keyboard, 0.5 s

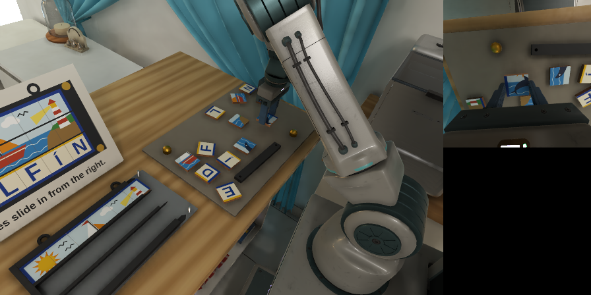R 191 563 731, 0 100 0, -60 1 -80, 49. Camera 626, 6 70 72, 100 -9 0

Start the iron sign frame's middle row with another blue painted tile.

> a57 r2 s52 q39 x8
